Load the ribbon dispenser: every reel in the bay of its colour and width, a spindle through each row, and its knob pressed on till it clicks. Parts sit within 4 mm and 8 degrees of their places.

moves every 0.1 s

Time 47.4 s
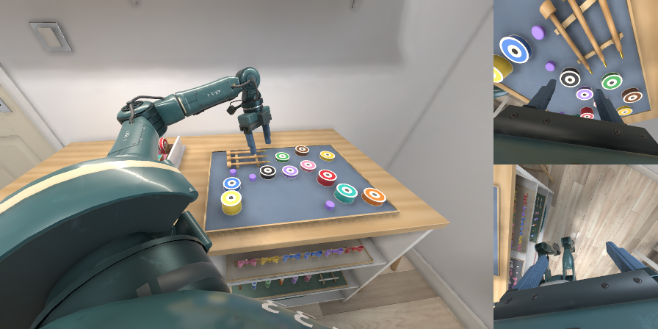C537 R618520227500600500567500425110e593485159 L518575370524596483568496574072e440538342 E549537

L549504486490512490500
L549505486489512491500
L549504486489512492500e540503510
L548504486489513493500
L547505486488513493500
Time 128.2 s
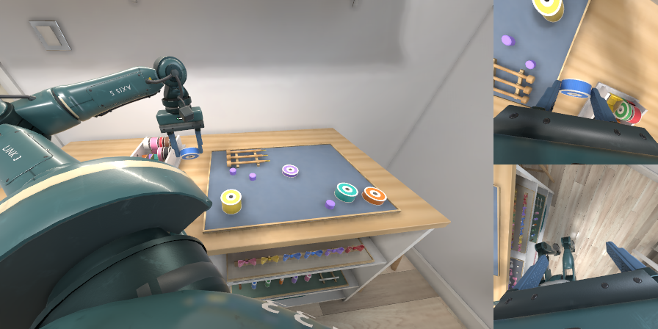C537 R618519227500600500567500425110e593485159 L458568352502600493406500466056e402529308 E549537

L487498503492483497500
L487497503492483496500
L487498503493483496500
L487498503493483496500
L487498503493483495500
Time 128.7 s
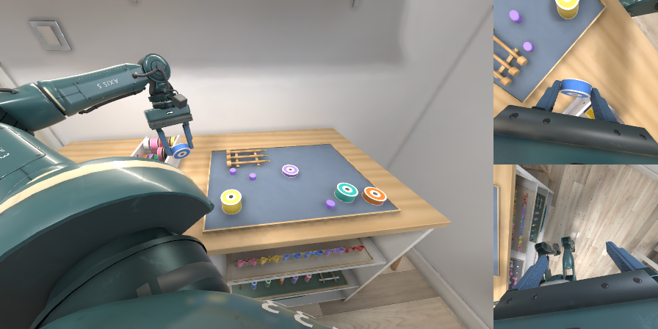C537 R618519227500600500567500425110e593484159 L452567353512598482420499440056e401525304 E549537

L486499503493483494500
L486499503494482494500
L486499504495482494500
L487499504495483493500
L487500503495483493500
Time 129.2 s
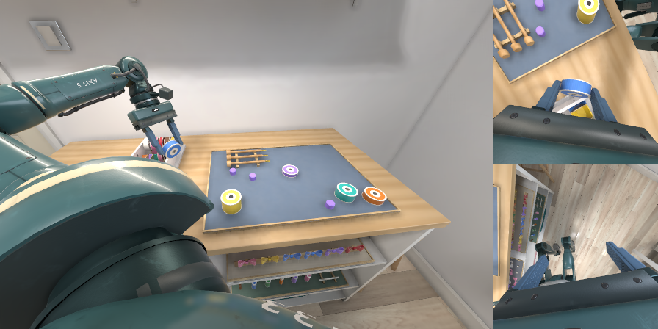C537 R618519227500600500567500425110e593484159 L443566355533592479447500415056e398524298 E549537

L486500503496483493500e495503488
L486500503497483493500e495504488
L486501503497483492500e495505488
L486501503497483492500
L486502503498483492500
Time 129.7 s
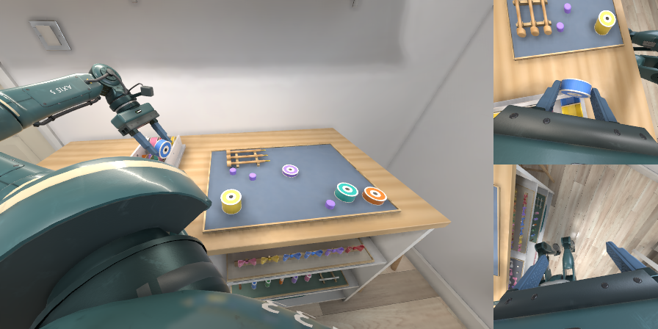C537 R618519227500600500567500425110e593484159 L436567357551585487476499403056e396526291 E549537

L487503503498483492500
L487504503499482491500e494512482
L488505503500483491500e494516482
L490506503500485492500e496512483
L493507502500487494500e497507485
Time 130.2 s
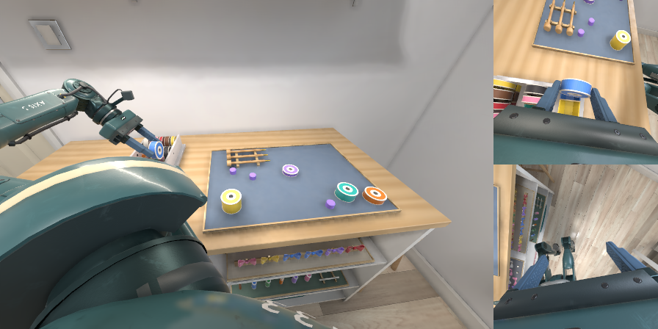C537 R618518227500600500567500425110e593484159 L430569358565576504507500400056e393530282 E549537

L497504501500492497500e498505490
hold
hold
hold
hold
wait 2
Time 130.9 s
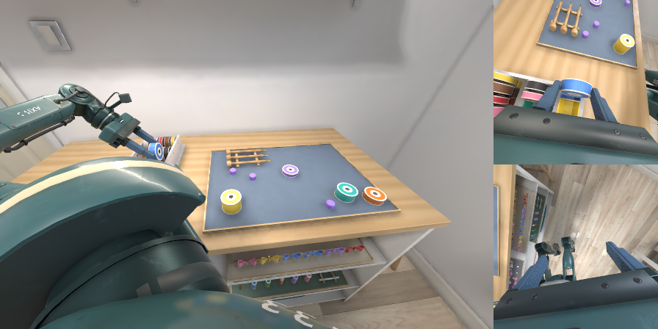C537 R618519227500600500567500425110e593484159 L429570358566574507512500401056e393532279 E549537

L499504499
L498508499501500499500
L498512499
L499515500
L501517501
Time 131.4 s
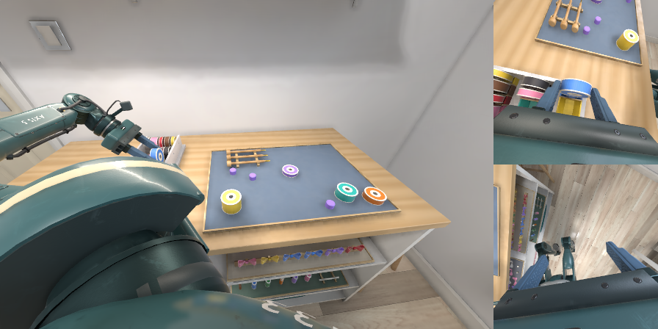C537 R618519227500600500567500425110e593484159 L429576358567574508512500401056e392534279 E549537

L502518501
L501516500
L500514500
L500512500e500505501
L500510500e500505501
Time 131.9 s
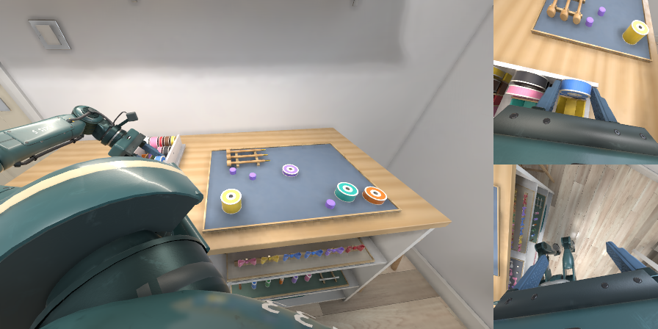C537 R618518227500600500567500425110e593484159 L429583358567574508511500401056e392535279 E549537

L500508500e500504501
L500506500e499503500
hold
L500502500
hold
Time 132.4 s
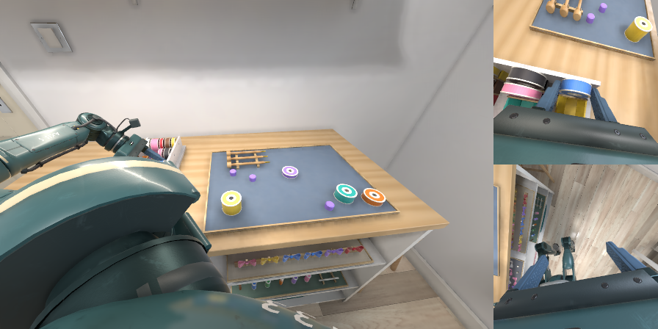C537 R618521227500600500567500425110e593485159 L429588358567574508511500401056e392539279 E549537

hold
hold
L500500500500500500516
hold
hold
hold
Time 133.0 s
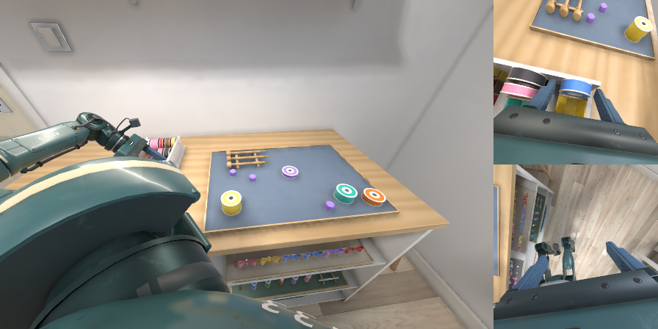C537 R618520227500600500567500425110e593485159 L429588358567574508511500401072e392539279 E549537

hold
hold
L500489500
L500479500500502501500
L501480499500508503500
L503487499500514505500
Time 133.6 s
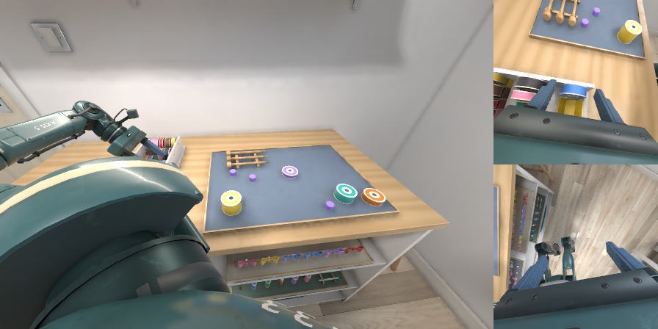C537 R618520227500600500567500425110e593485159 L429581358565576503504501400072e392536281 E549537

L505491498500517507500
L507492496500518507500e504494518
L508493495501518507500e504496517
L508494496502518506500e504496516
L509495495502518506500e504495514
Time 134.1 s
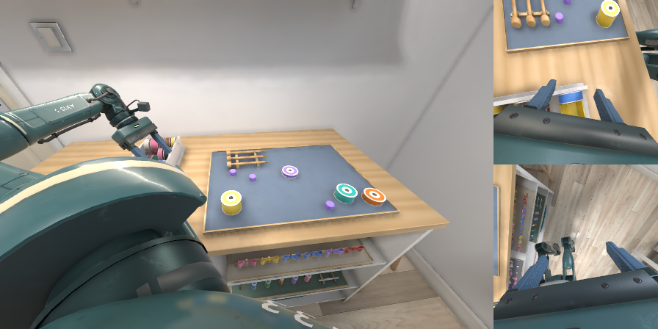C537 R618520227500600500567500425110e593485159 L433577356553583484470501405072e394533290 E549537

L509496495502518506500e504496513
L510496495503518507500e504498513
L510496495503518506500
L510497494503518506500
L510498494504518505500
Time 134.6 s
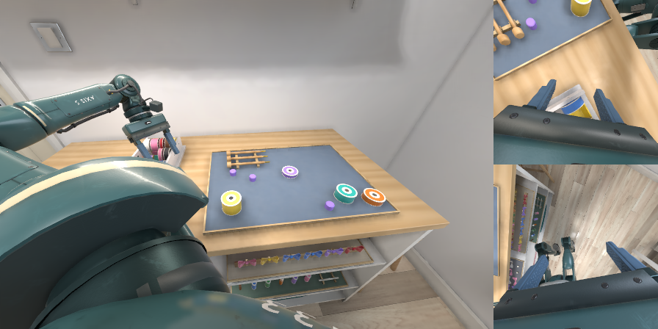C537 R618520227500600500567500425110e593485159 L439575353535590474440500420072e396531296 E549537

L510498494505518505500
L509498494505518505500e504489506
L510498495505518505500
L510498495505518504500
L510498494505518503500
